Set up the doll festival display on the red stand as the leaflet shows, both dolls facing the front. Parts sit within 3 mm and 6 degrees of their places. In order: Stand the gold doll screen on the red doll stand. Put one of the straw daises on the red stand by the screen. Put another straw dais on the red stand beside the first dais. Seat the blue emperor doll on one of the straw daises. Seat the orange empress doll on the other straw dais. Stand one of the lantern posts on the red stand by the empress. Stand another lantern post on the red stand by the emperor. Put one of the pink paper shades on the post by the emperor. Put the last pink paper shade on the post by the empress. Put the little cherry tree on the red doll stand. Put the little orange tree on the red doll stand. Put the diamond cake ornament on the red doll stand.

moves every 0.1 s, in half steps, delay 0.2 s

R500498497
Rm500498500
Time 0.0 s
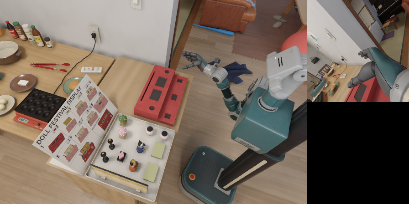C554 R558692467401515508507490599096t515488623i521606624m504606625r487607622l472604602e652752416

Ri498500500m500481499r500489501l500498501
Ri496500500m500456485r500458494l502476507
Ri495500500m502445462r502437467l506446496
Rm502459456r503450447l507439468
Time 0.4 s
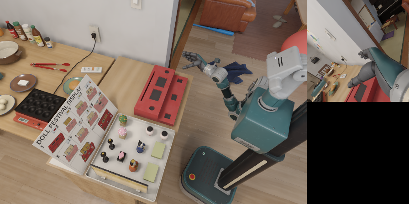C554 R558692467401515508507490599096t515488623i520606624m504594625r487599622l472602603e652752416

Ri498500500m502483469r502477457l505462455
Rl501489465
Rm500499494l500500486
Rm500500496r500500498l500501494
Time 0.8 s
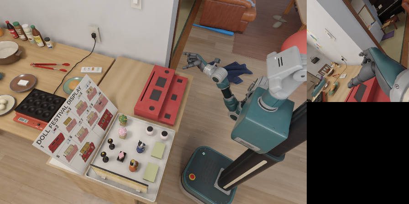C554 R558692467401515508507490599071t515488623i516605624m506544580r490540572l479538570e652752416

R502496497m500500497r500500498
R502486497r500500498e503486500
R500472497r500500498e503472500
R500456497e502458501
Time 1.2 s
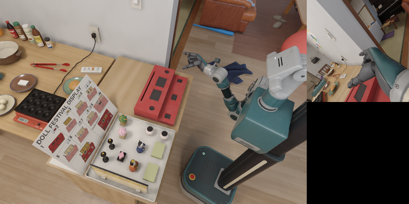C554 R558692467401515508507490599072t515488623i515605624m506544575r490539569l478539560e652752416

R500448497r500500498e496454505
R501444498r500501499e495452506
R500446497r500501499e496452505
R501450496e502452501
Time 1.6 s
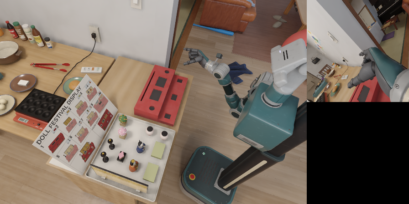C554 R558683467401515508507490599072t515488623i515605624m506544575r490539567l478539560e651745417

R501450496e502452501
R501452496e503454500
R500454497e503454500
R500454497e503454500
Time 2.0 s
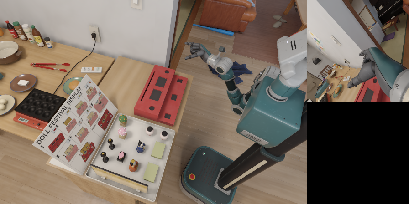C554 R558672467401515508507490599072t515488623i515605624m506544575r490540566l478539560e650736417

R501454498e502454501
R501454498e502456501
R501456496e503456500
R501456496e503456500
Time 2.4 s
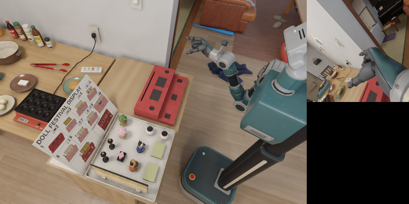C554 R558663467401515508507490599072t515488623i515605624m506544575r490540566l478539560e650726417

R501462496e508456496
R501472498e513462490
hold
R500496497
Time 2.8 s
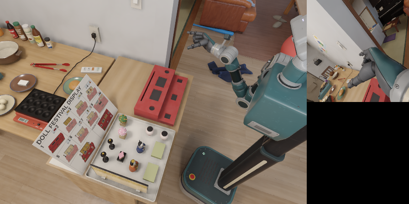C554 R558655467401515508507490599072t515488623i515605624m506544575r490540566l478539560e651717417

hold
hold
hold
hold
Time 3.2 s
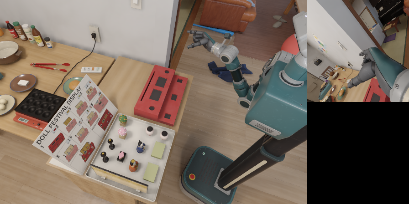C554 R558655467401515508507490599072t515488623i515605624m506544575r490540566l478539560e652715416

B500503502
B498512507
B496526515
B494540523
B492552529
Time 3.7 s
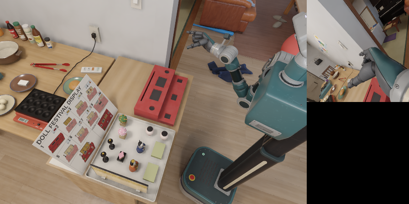C554 R556655465401515507506490599072t515488623i515606624m506544575r490540566l478539560e651715415

B490560534
B489565537
B489567539
B489566538
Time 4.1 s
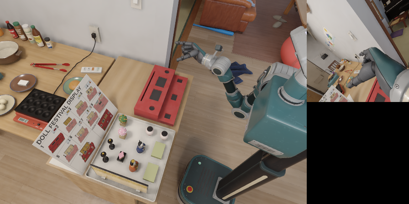C554 R538654437401515499497490599072t515488623i515606624m506544575r490540566l478539560e638715398

B490562536
B491555532
B493545527
B495533520
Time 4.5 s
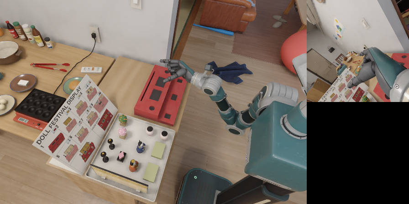C554 R520654401402515489487490599072t515488623i515606624m506544575r490540566l478539560e624715373

B497519512
hold
hold
hold
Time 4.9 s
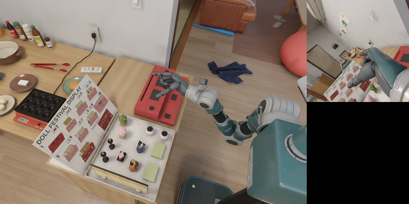C554 R512654383402515484482490598072t515488623i515606624m506544575r490540566l478539560e616715358

hold
hold
hold
hold
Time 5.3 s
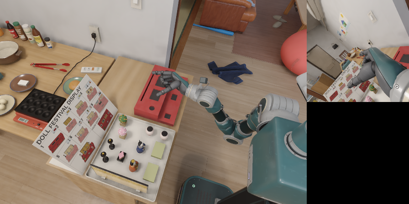C554 R513655386402515484482490598072t515488623i515606624m506544575r490540566l478539560e617715359

hold
hold
R501500496
R492504491500496497500
R476512482501492493500e485500503
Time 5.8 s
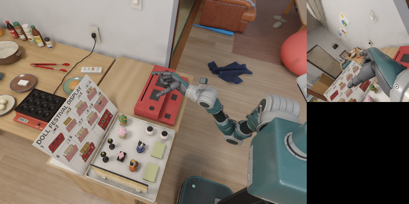C554 R513654385402515484482490598072t515488623i515606624m506544575r490540566l478539560e616715358

R457524471503484487500e469498504
R436534455505474481500e455498503
R419542434510464475500e441494507
R408546413515454471500e427488509
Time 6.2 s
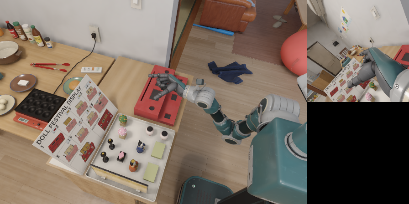C554 R508657382404519478476490597072t515488623i515606624m506544575r490540566l478539560e613715359

R402548391519444469500e417482512
R403546371525434468500e406476513
R411542354531424471500e399466512
R423536341535416474500e395458512
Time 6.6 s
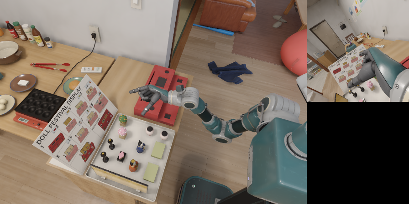C554 R491667365420539454447490584072t515488623i515606624m506544575r490540566l478539560e599713360

R443528336540408481500e390448511
R463520339544402486500e390438511
R482512351545400492500e393428508
R498506369542400495500
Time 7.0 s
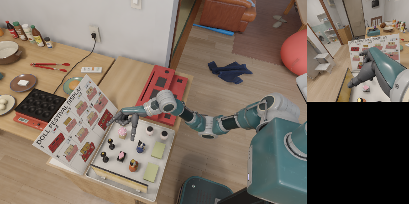C554 R476676334463564433409488539072t515488623i515606624m506544575r490540566l478539560e578705362

R509502391538400500500
R516496414536404503500e415410502
R520488435529410505500e425408502
R520482455523418506500e434410500
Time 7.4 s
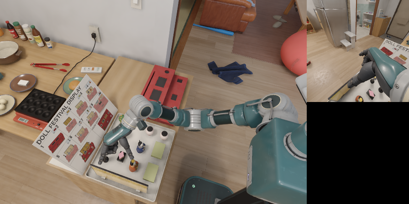C554 R476679308510584446405491469072t515488623i515606624m506544575r490540566l478539560e558690363

R518480471518428506500e445418495
R515478484512438507500e455424496
R512476491508448506500e465432496
R508478496505458504500e472442493
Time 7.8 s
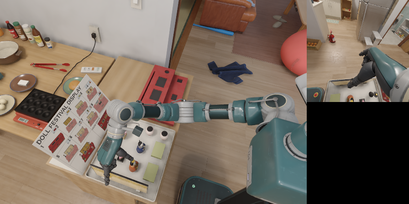C554 R481677300530592474439498421072t515488623i515606624m506544575r490540566l478539560e545673363

R506482499503470502500e479456494
R504488501502480501500e488470496
R503492500
hold
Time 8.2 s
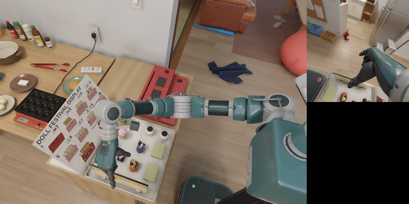C554 R482673300533594488465500406072t515488623i515606624m506544575r490540566l478539560e539661362

R502500497500500500500
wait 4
R504498498
R505498497
hold
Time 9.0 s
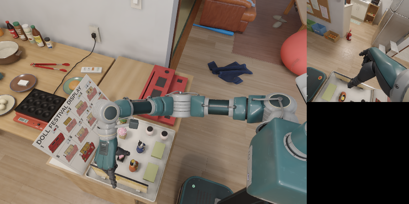C554 R482672300533594489469500405072t515488623i515606624m506544575r490540566l478539560e539659362

hold
hold
R494508501t500504501i500496501
R488520503t500510501i500491501e498490503
R481538505t500511501i500488501e498490506
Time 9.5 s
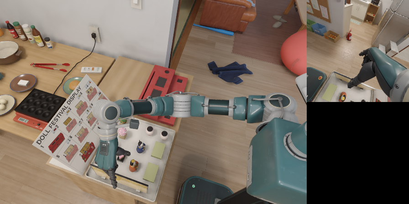C554 R483672300533594489469500405072t515488623i515605624m506544575r490540566l478539560e539660362

R477552510t500513500i500487500
R474568517t500512500i500487500
R474578520502500501500t500513500i500487500
R473586522t500514500i500487500
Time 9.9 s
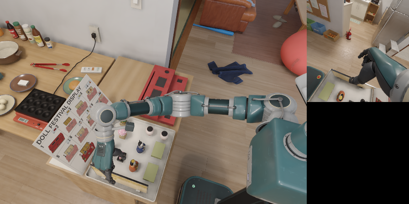C554 R478681302534594489469500405049t515502624i516590625m506544575r490540566l478539560e538659362

R476584517t500512500i500488500
R480576512t500510500i500490500e495498484
R487564507t500508500i500496500e493488492
R495550503t500502500i500497500e496490499
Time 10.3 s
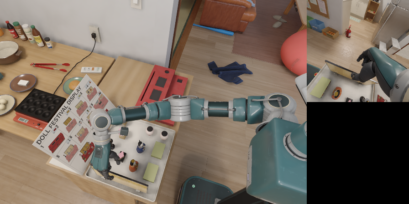C554 R473697306533594490470501405026t515518624i516574625m506544575r490540566l478539560e539662359

R503536500t500503500i499498500
R507520498t501509498i501489498m500500499r500500499l501500499
Rt500501500i500499500
hold
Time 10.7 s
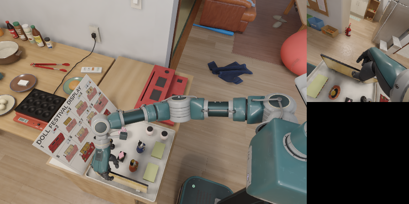C554 R472707307533594490469501405018t515523624i515570625m506544575r490540566l478539560e538661359

R501498498i499505501m500500501
hold
Rr500500501
R505504497t500502500
R510514497t501513497i501489497m500500498r500500499l500500499
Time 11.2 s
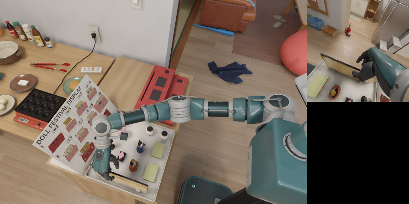C554 R472707307533594490469501405018t515524624i515569625m506544575r490540566l479539559e539662359

R512526497t500503500i500498500m500500499r500501500l500500501
R515534497t501509498i501492498r500500499l500500499
R515534494t502521492i503479492m500500498r500500498l500500498
R512526494t500502500i500498500m500500501r500499500l501500500
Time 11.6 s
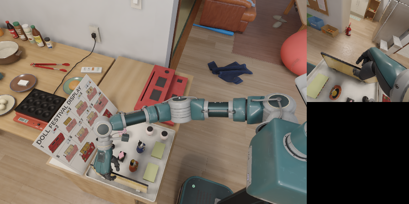C554 R473711307533594490469501405009t516530623i516565624m506544573r490540566l479539559e539664359

R508516496t500509497i501492498m500500499r500500499l500500499
Rt498487504i498512504m500500502r500500502l500500502
Rt499486503i498512503
Rt499484503i498514503
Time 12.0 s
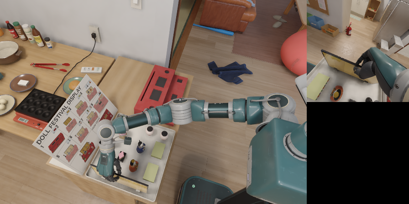C554 R475716306533594490470501405000t516538622i517557623m506544573r490540565l479539558e541667360

Rt500496500i500503500
Rt500507500i500494500
R504500498t500510499i500492499
Rt500507500i500493500
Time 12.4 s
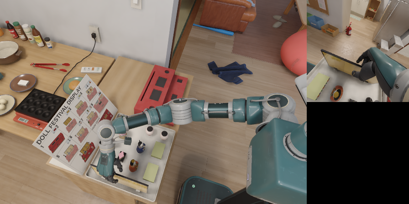C554 R475716306533594490470501405017t515524625i515569626m506544574r490540566l479539560e541667360

Rt500505500i501493500
Rt500503500i501494500
Rt500504500i501493500
Rt500505500i501493500
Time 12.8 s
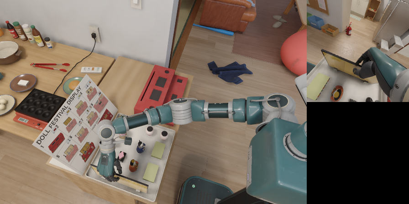C554 R475716306533594490469501405003t515534625i516559626m506544574r490540566l479539560e541668360

Rt500505500i501494499
Rt500505498i501493497r500500499
Rt502515494i503485494m500500497r500500497l500500498
Rt503526489i504479490l501500497
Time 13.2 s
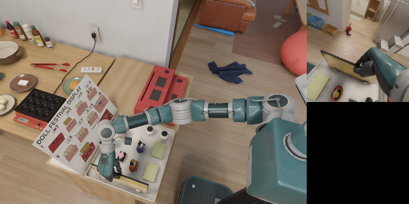C554 R475716306533594490469501405000t515535625i517553626m506544574r490540566l479539560e541668360

Rt504529487i504479488m500500497r500500497
R501496498m500500497r500500497l501501497
R501480498t503526488i504477488m500500497r500500497
R501460498t503524489i505476488m500500497r500500497l500500498
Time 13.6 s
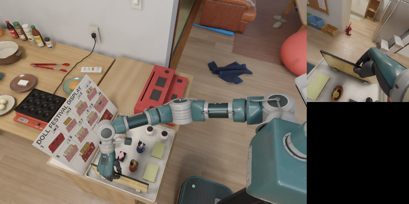C554 R475716306533594490469501405000t515537624i516553625m506544571r490540563l479539557e541668360

R502438501t503524490i505475488m500500497r500500497l500500498
R501424508500502500500
R499408524500508500500m500500497r500501497l500501498e499464534
R500402543500514500500e503460551
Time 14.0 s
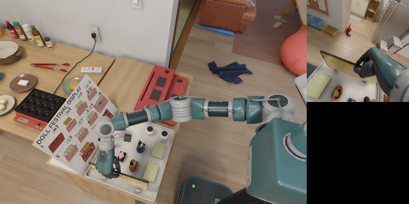C554 R475708307533594490469501405000t514538624i516554626m506544567r490540559l479540554e541666362

R502406565500520500500t506523490m500500497l500501498
R507418579500524500500
R514430592500528500500m500501498r500501499l500501499
R524444600500530500500
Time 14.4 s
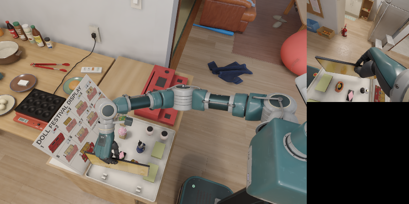C554 R475689317531594487459500409000t513538624i516554626m506544564r490541557l478541552e542659372

R532460606501530498500
R536472607501532498500r499502499
R539480606500534500500
R540488608500536500500e579500577
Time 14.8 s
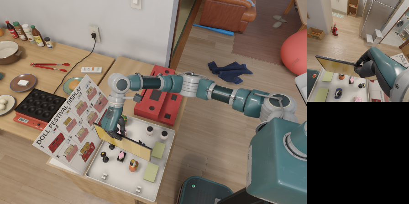C554 R479679337528594481441501419000t514538624i516554626m506545563r490542556l478542551e551658388

R542496609500538500500
R542502609501538498500
R539508609501538498500
R536510610500540500500
